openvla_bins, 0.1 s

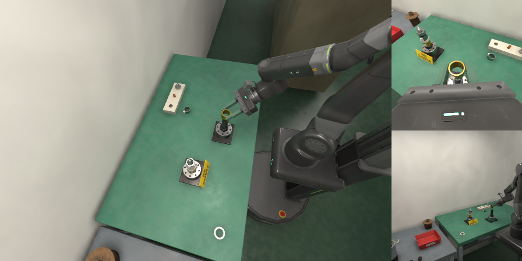R 134 -74 771, -75 49 45, -29 -85 44, 38. Base. Camera 1683, -6 -48 -88

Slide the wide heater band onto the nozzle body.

129 130 131 128 128 128 65 128 128 128
